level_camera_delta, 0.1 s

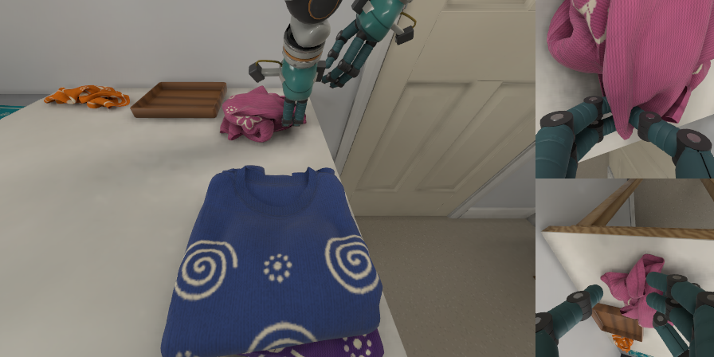R 139 131 469, -43 85 29, -6 30 -95, 43, tips 0 -31 145, 12 29 146, -12 29 146. L 51 205 411, -1 89 46, 2 -46 89, 2, tips 0 9 143, 12 -10 145, -12 -10 145. Base. Head 0 45. Camera 1048, 0 71 71, 100 0 0

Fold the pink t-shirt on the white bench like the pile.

R500500500500500500501t500501500i500500500m500500500 L497479495494500500499t500489495i500510496m500510496
